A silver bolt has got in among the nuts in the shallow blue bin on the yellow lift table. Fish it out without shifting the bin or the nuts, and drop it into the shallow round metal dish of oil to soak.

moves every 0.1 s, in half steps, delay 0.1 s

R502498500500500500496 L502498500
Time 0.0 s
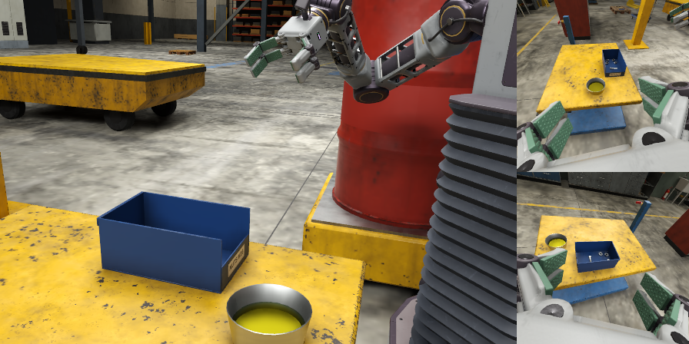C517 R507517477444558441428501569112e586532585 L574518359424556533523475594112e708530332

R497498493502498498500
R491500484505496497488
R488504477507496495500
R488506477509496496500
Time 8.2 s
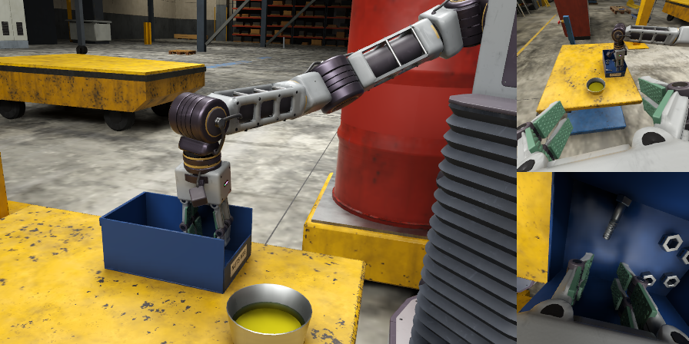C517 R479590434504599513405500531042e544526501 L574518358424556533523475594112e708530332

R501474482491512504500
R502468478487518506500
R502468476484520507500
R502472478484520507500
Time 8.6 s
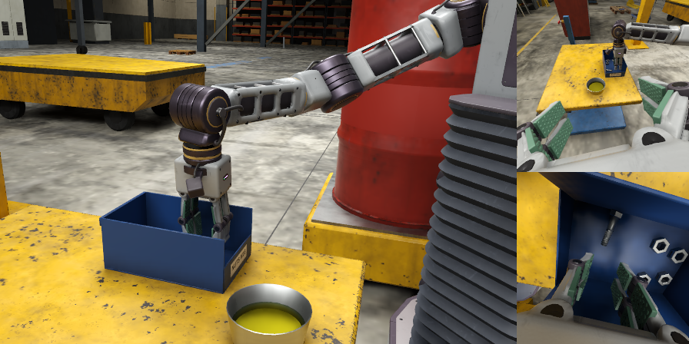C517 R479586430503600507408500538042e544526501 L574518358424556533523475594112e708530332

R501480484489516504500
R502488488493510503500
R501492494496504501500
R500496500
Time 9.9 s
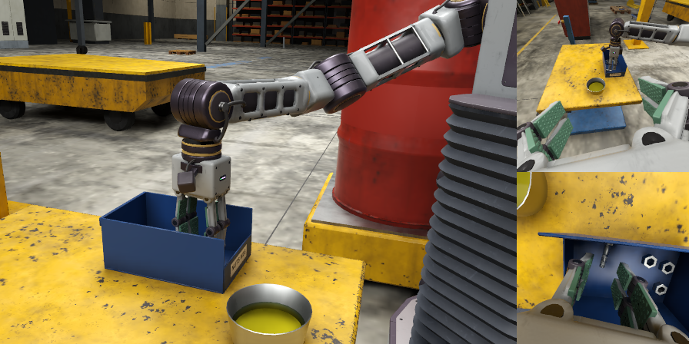C517 R477585419499600498412500548042e545525496 L574518358424556533523475594112e708530332

R499530496
R500520500
R502510502
R502504502
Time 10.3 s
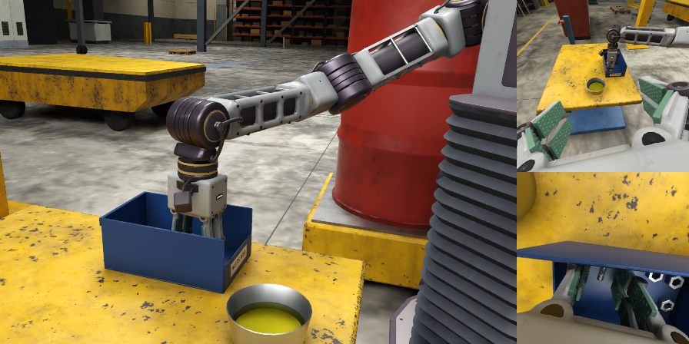C517 R476592417498600497412500547042e546525492 L574518358424556533523475594112e708530332

R502500502
hold
R502498502498500500460
R501498504498500500460
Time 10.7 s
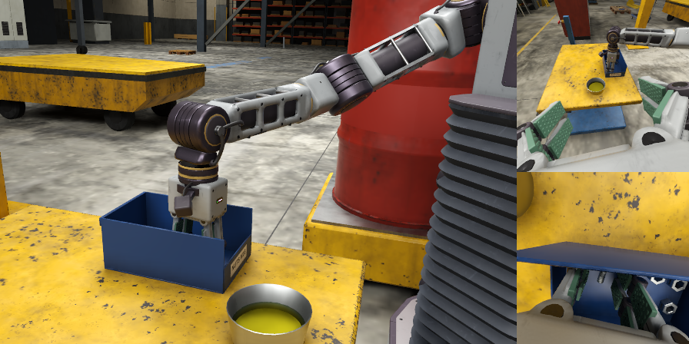C517 R476593417498600497412500547042e546525492 L574518358424556533523475594112e708530332

R502496502500500500461
hold
hold
hold
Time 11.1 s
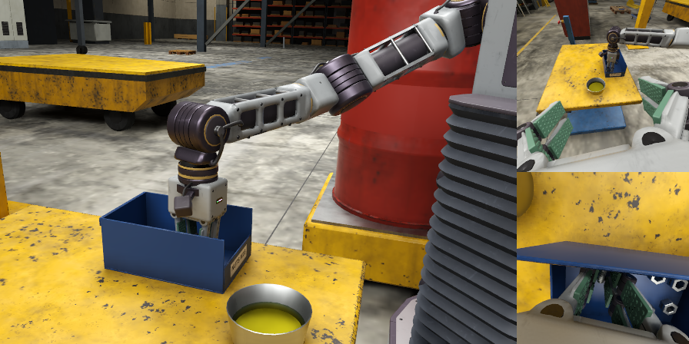C517 R476593417498600497412500547017e546525492 L574518358424556533523475594112e708530332

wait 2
R504488509
R507476518
R508458524e495508528
R508442524
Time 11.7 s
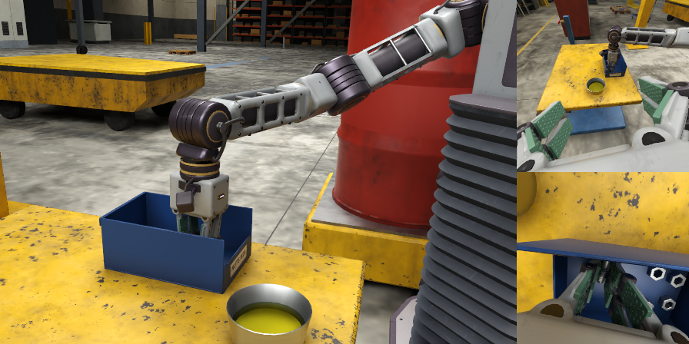C517 R477591418498600497412499547017e546526495 L574518358424556533523475594112e708530332

R509424518495502503500
R510410510489504506500
R515404497480504511500
R522410480475506516500
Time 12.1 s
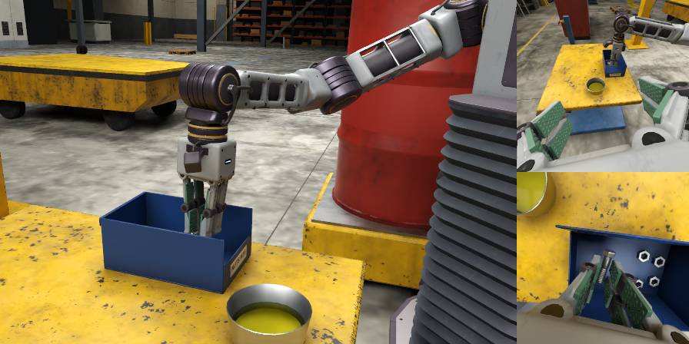C517 R478575422495600493412499548017e544527505 L574518358424556533523475594112e708530332

R529432461472508517500
R536454446470508519500e515530517
R542474438468508519500e522540512
R542488436468508521500e525542511
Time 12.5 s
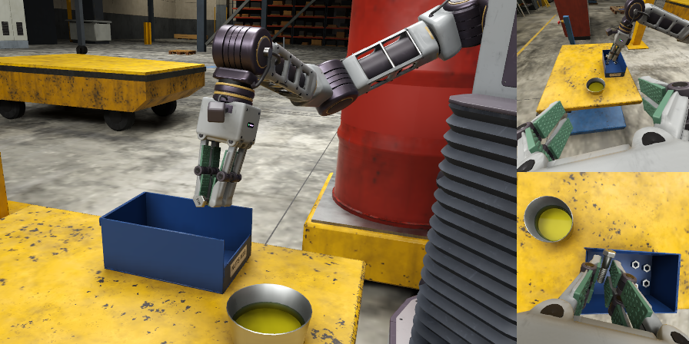C517 R484561414481595474415497553017e545531514 L574518358424556533523475594112e708530332

R544498437468508521500e527542509
R546506437468508519500e530544505
R548514436470508519500e535546500
R549524434470508521500
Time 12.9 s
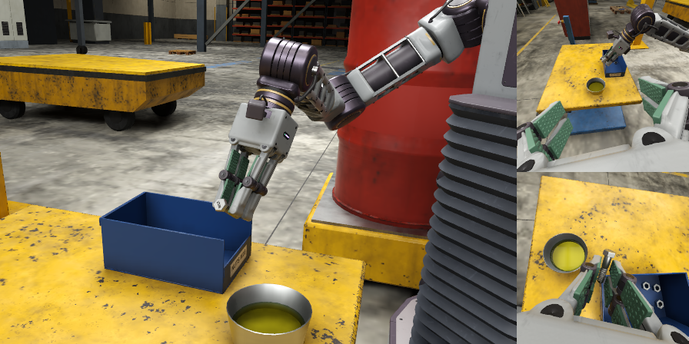C517 R493560400466582455419498559017e551540516 L574518358424556533523475594112e708530332

R549532434472506519500
R548542438475506516500
R540548450484504511500
R528546467e515512484
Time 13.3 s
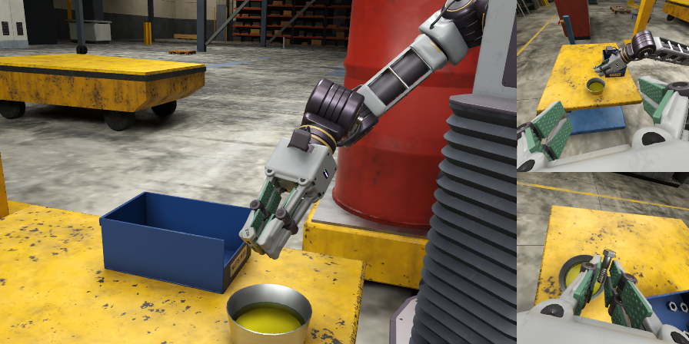C517 R504567386453567442423500563017e559549513 L574518358424556533523475594112e708530332

R516538480498500502500e495492493
R507528493e486486499
R504514501e490492500
hold
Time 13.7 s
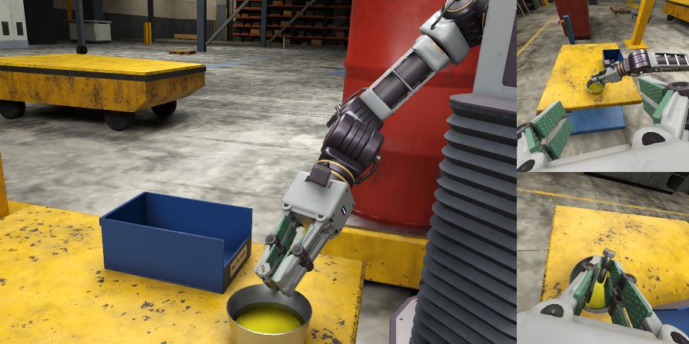C517 R508576380451564441423500564017e560550512 L574518358424556533523475594112e708530332

hold
R499504504
R497510506
R499518508e495494505
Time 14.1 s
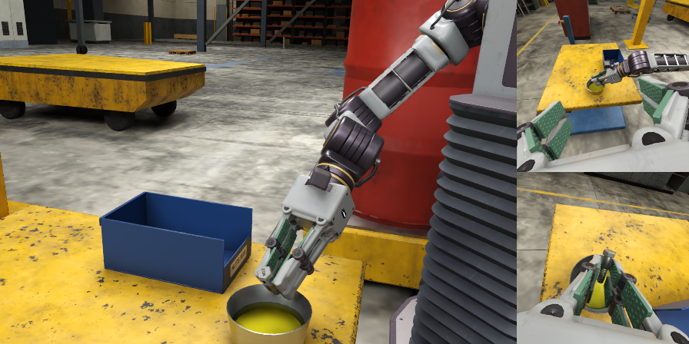C517 R508577380451564441423500564017e560550512 L574518358424556533523475594112e708530332

R499520508e491490506
R499516506e491492504
R502510502500500500523e492494501
Re496494497
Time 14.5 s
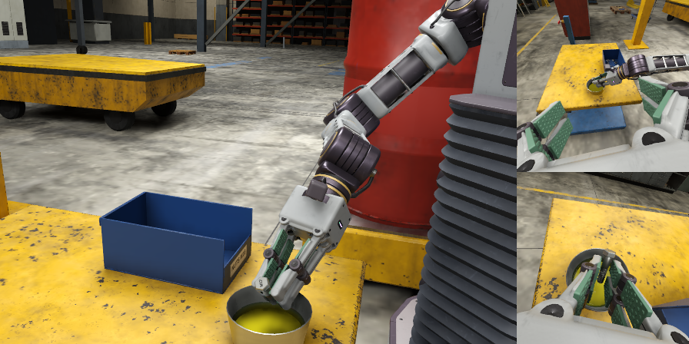C517 R507582381451564441423500564017e558549514 L574518358424556533523475594112e708530332

hold
hold
R502496502
R501482504
